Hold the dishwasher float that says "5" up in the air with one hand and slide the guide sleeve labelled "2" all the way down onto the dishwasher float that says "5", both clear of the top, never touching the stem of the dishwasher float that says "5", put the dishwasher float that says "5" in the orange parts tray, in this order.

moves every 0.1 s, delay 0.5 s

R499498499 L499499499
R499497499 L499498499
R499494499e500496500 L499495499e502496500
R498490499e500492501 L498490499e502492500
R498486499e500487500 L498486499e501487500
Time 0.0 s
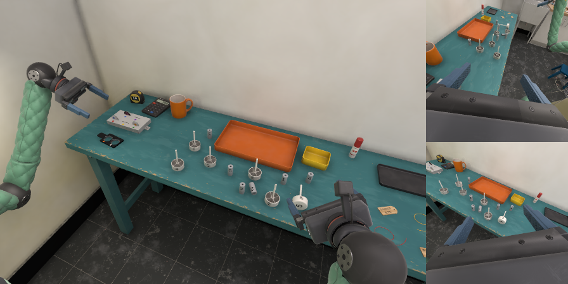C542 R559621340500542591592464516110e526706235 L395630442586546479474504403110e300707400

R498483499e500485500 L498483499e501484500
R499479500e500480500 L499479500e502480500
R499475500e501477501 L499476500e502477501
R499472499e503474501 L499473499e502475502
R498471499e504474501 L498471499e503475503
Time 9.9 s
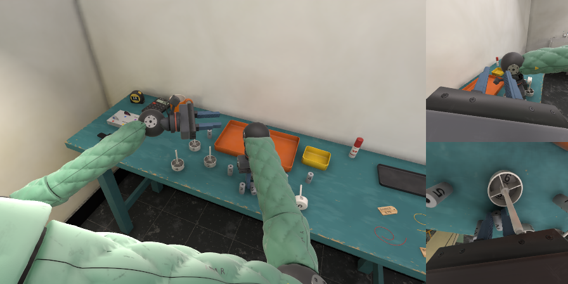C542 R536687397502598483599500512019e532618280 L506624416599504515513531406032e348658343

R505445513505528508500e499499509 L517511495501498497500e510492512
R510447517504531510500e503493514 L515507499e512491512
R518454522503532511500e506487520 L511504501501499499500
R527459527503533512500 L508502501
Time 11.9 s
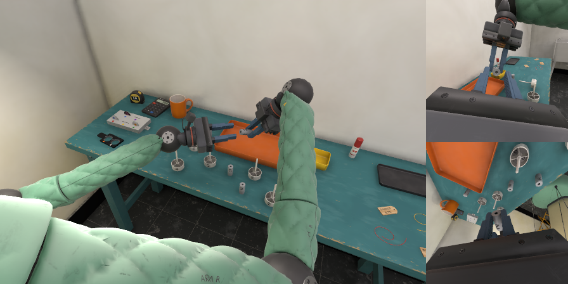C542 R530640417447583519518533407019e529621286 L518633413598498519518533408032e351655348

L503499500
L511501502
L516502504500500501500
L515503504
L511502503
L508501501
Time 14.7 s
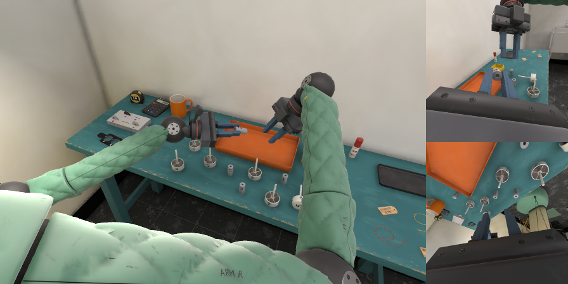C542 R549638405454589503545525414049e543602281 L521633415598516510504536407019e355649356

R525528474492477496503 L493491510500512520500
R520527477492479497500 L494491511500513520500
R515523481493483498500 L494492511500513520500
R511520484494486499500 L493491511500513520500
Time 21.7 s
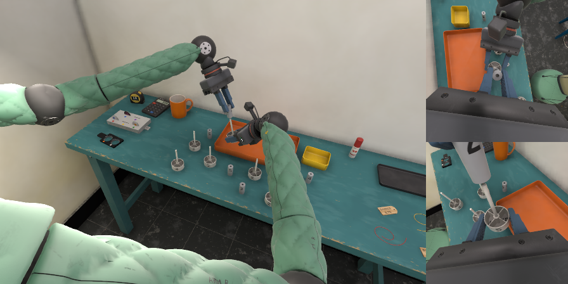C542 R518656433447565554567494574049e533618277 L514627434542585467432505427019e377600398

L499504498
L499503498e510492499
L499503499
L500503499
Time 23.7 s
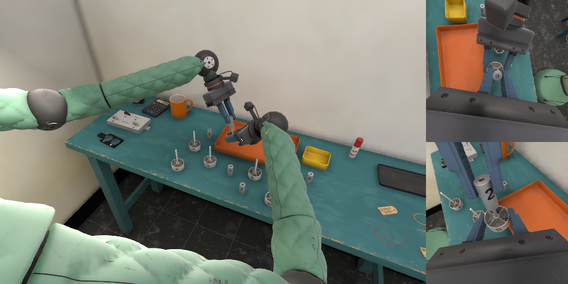C542 R518656433447565554568494574049e533618277 L517639433542585467432505427019e379602395

L499504499
L499504498
L499504498
L500503499
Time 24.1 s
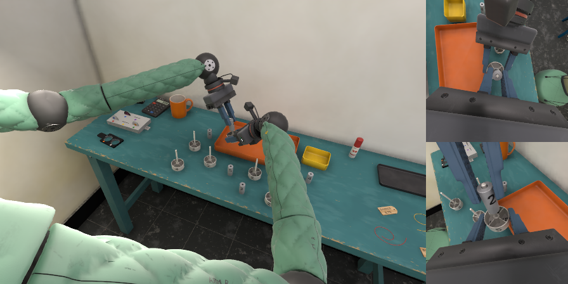C542 R518656433447565554567494574049e533618277 L517641433542585467432505427019e379603394

L500504499
L499503499
L499502498
L499500499
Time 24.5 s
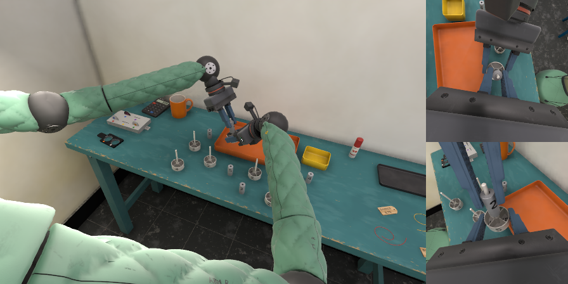C542 R518656433447565554567494574049e533618277 L517644432542585467432505427019e380603393

hold
hold
L499499499500500500514
hold
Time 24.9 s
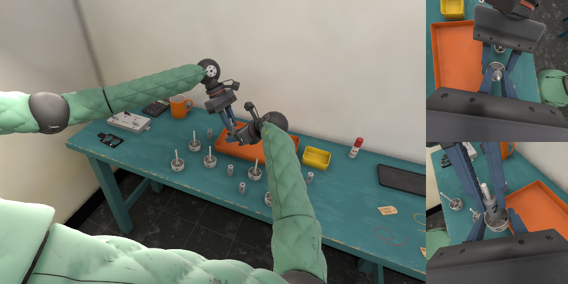C542 R518657433447565554568494574049e533618277 L518646432542585467432505427019e381604392

hold
hold
L495491501
L489479506
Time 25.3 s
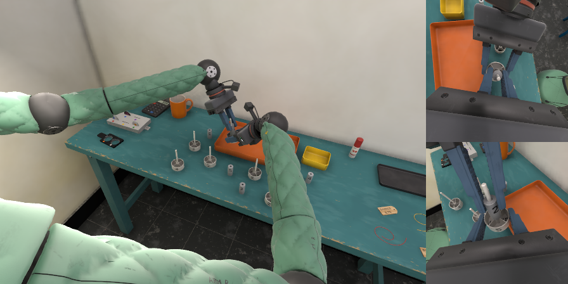C542 R518657433447565554568494574049e533618277 L518646432542585467432505427024e381603392

R500502505500500501500 L484469511500500500515
R503509516501499503500 L482465513e496483513
R506518528502497505500 L483467511500500500527
R508524538504496507500 L485470511
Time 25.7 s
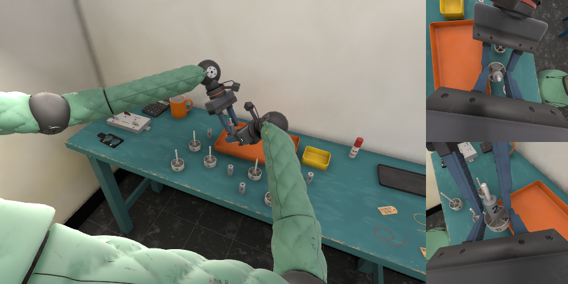C542 R518656433447565554567494574049e533618277 L518646432542585467432505427033e381603393

R509527541504497507500 L489478507
R510528540504497508500 L492483504
R509527535504497507500 L494489502
R507525530504497506500
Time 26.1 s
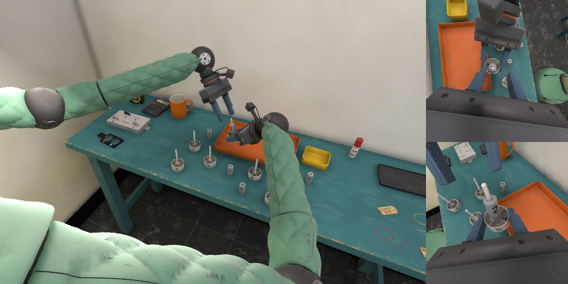C542 R519661439443562554566496575049e529621285 L511633437542585468432505427060e375601398

R505521523503498504500
R503519517502499502500
R501516509
R500512502
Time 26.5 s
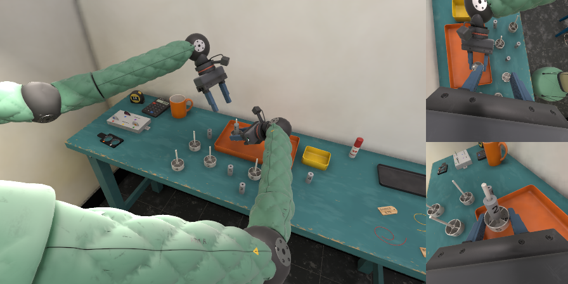C542 R524673456433551553562500578049e518624307 L508626440542585467432505427060e373599401

R500506499
hold
R499499499
hold
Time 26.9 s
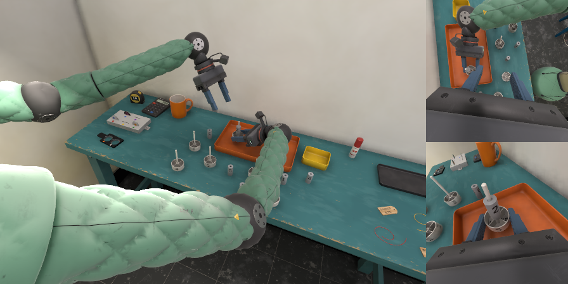C542 R525682464430547553560500580049e511622322 L508626440542585467432505427060e372599401

hold
R498499499500500500517 L498498500
hold
hold
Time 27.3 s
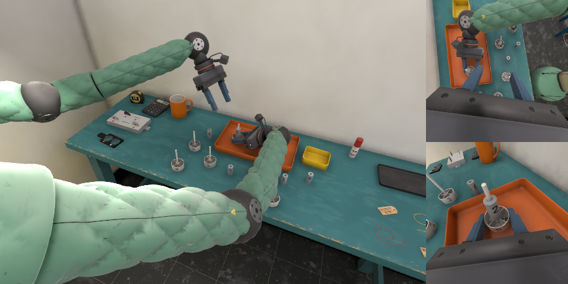C542 R525684464430547554560500580049e510622324 L508626440542585467432505427060e372599401

hold
R499497499
hold
R502491496
R508481492
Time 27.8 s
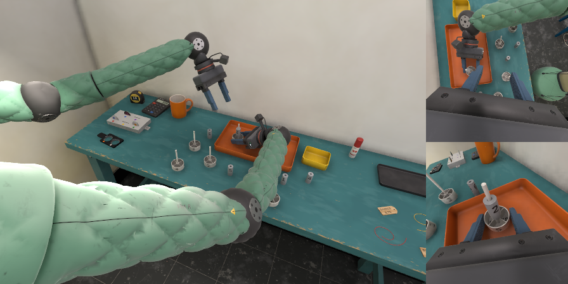C542 R525685464430547553560500580066e510622324 L508626440542585467432505427060e372599401

R515468487500500500504e509492499
R520459483e513491494 L499498498
R521456481500500500508
R521457482
R517465485
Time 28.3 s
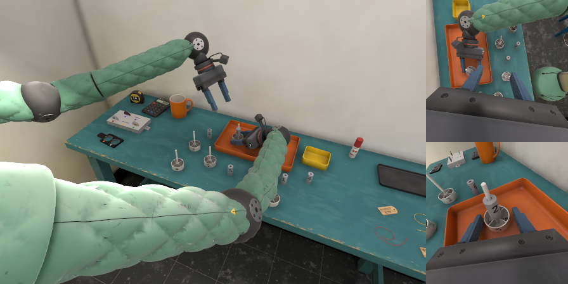C542 R526683464430547553560500580066e512622322 L508626440542585467432505427060e372599401

R512473490 L498498500
R506484494
R502491497
hold
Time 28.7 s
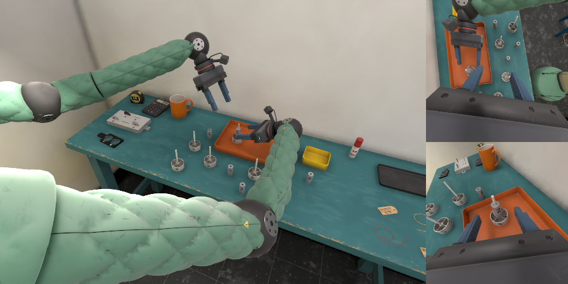C542 R534667457430547553561500580074e520620312 L508626440542585467432505427060e372600401

hold
hold
hold
R499498499
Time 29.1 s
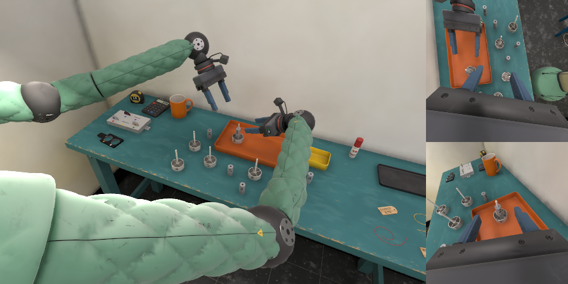C542 R539659454430547553560500580074e524617309 L508626440542585467432505427060e372599401

hold
hold
hold
hold
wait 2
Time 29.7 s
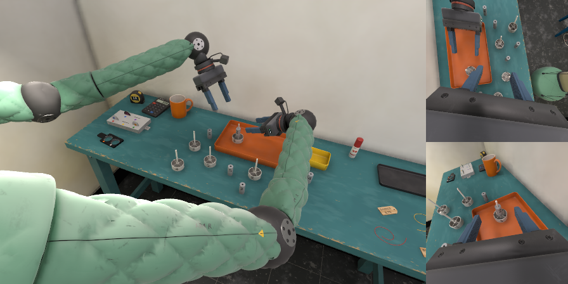C542 R539659454430547553560500580074e524617309 L508626440542585467432505427060e372600401

hold
hold
hold
hold
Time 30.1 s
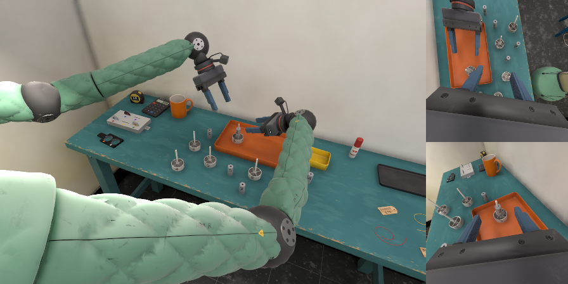C542 R539659454430547553560500580074e524617309 L508626440542585467432505427060e372600401

hold
hold
hold
hold
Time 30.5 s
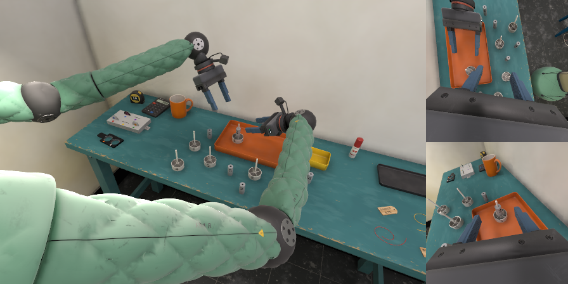C542 R539659454430547553560500580074e524617309 L508626440542585467432505427060e372600401

done
